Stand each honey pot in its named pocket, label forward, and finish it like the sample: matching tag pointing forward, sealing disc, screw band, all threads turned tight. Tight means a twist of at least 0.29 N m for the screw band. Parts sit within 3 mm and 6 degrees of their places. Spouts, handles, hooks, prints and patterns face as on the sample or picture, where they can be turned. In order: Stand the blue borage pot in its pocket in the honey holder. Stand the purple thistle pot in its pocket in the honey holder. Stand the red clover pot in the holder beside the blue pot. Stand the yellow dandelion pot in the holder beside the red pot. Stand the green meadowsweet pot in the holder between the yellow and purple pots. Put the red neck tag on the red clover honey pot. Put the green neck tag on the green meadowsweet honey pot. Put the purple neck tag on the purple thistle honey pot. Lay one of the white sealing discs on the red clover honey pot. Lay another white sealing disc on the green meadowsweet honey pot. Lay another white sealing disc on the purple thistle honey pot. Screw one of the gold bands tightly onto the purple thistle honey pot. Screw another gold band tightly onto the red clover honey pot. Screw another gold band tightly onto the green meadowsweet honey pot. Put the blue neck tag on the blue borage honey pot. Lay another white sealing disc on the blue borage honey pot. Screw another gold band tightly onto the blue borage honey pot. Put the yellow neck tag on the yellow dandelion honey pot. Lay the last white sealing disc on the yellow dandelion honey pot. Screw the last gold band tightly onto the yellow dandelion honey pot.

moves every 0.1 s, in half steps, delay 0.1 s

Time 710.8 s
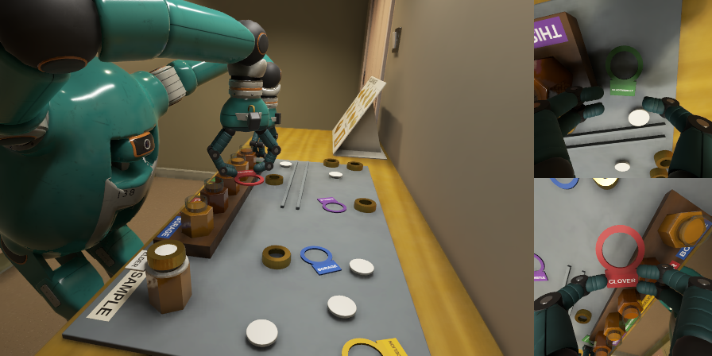C521 R485551393499600499408499461035t500472630i512524631m488524631e442491333 L496569481499600499541502591046t500532630i512470630m488469631e472495551

R431498514501404502500e485502483
R430506512501410502500
R435512512501418502500
R455520509501440502500
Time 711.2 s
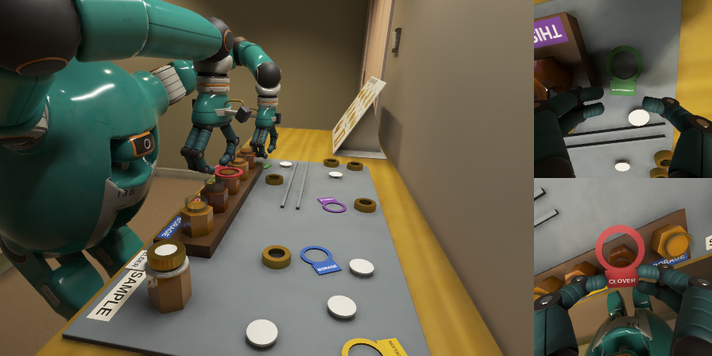C521 R470551396500600499455499411035t500472630i512524631m488524631e438492329 L496569481499600499541502591046t500532630i512470630m488469631e472495551

R478524504501464502500
R492516502 L500500500
R498506501500496500500
hold
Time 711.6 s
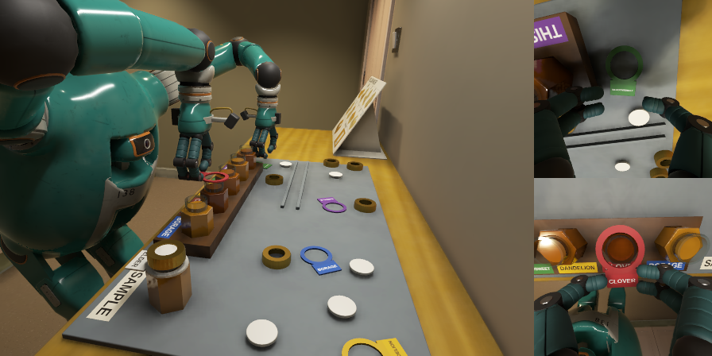C521 R463555397500600499484499401035t500472630i512524631m488524631e439495328 L496569481499600499541502591046t500532630i512470630m488469631e472495551

hold
R500498500502502504500
R502496499503502514500
R504496498505502524500
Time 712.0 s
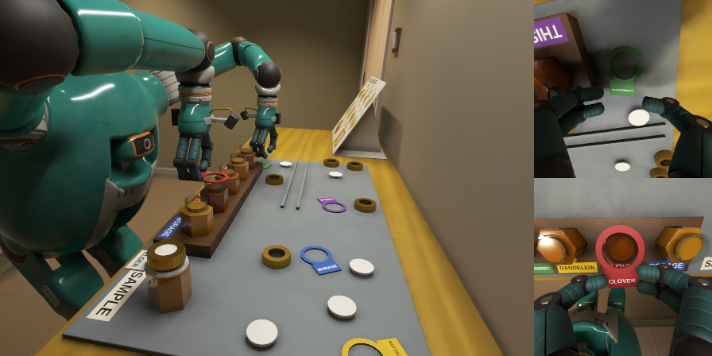C521 R463555397499600499484499401035t500472630i512524631m488524631e439495328 L496569481499600499541502591046t500532630i512470630m488469631e472495551

R502500499504502522500
R500504500502502513500
R497506499
R496506500499500498500
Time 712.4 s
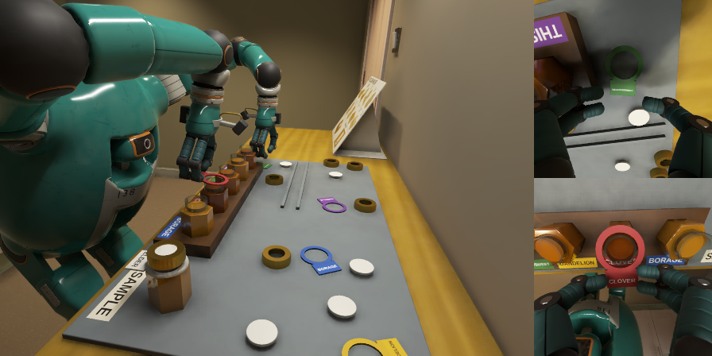C521 R463555397485599502483499401035t500472630i512524631m488524631e441497328 L496569481499600499541502591046t500532630i512470630m488469631e472495551

R496510502499500494500
R498512501499500489500e492490497
R500512500498500487500e491490495
R500510500498500487500e496500495
